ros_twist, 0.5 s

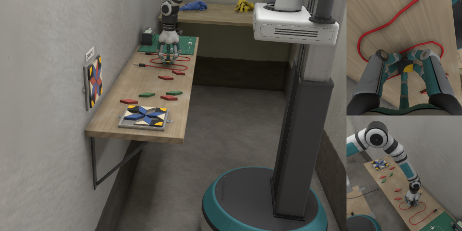R 547 -229 33, 0 0 -100, -17 99 0, 41, tips 0 -24 147, 25 -10 146, 18 24 147, -18 26 147, -24 -9 147. Base. Camera 238 1623 645, 13 -89 -44, -99 -16 4

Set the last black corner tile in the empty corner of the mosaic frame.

twist: {linear: {x: 0.001, y: 0.001, z: 0.011}, angular: {x: 0.00, y: 0.00, z: 0.00}}
gripper: {position: 0.026}
thumb: {thumb_x: 0.000, thumb_y: 0.000, thumb_z: 0.000}
index: {index_x: -0.002, index_y: 0.002, index_z: -0.002}
middle: {middle_x: -0.002, middle_y: -0.002, middle_z: 0.000}
ring: {ring_x: 0.002, ring_y: -0.003, ring_z: -0.002}
little: {little_x: 0.002, little_y: 0.000, little_z: -0.002}
cmd_vel: {linear: {x: 0.000, y: 0.000}, angular: {z: 0.000}}
